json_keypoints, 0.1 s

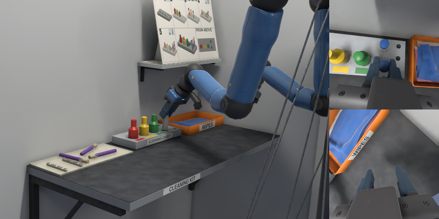R 428 -274 97, 42 0 -91, -52 -82 -24, 50. L 596 4 101, 59 -2 -81, -4 -100 0, 23. Base. Camera -567 1476 517, 61 -77 -21, -78 -63 5
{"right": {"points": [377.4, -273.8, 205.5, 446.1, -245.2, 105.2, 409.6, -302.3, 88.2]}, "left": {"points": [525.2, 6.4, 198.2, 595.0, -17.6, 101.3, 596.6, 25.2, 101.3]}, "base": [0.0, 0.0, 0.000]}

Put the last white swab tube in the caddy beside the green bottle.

{"right": {"points": [377.3, -273.7, 205.6, 446.1, -245.1, 105.3, 409.5, -302.2, 88.3]}, "left": {"points": [525.7, 6.9, 193.3, 596.0, -5.8, 96.3, 596.7, 14.5, 96.3]}}
